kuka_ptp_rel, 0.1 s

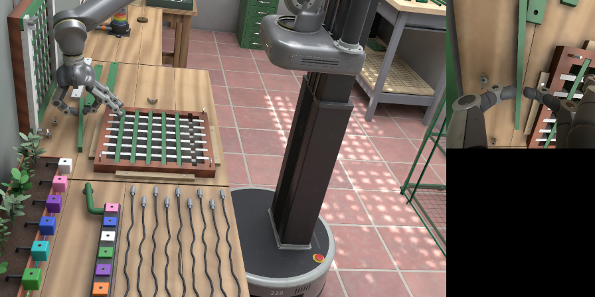R joints 16 85 57 62 -89 82 -173, 721 117 823, -9 -2 -100, -99 -12 9, 11, tips 0 -20 158, 30 121 160, 0 15 159, -30 120 161. Torso joints 853. Base. Camera 512 1468 1600, -16 -83 -54, -99 10 13

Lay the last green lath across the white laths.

PTP_REL {A1 -0.08, A2 0.19, A3 -0.07, A4 -0.18, A5 -0.01, A6 -0.10, A7 -0.02}
GRIP(13.4)
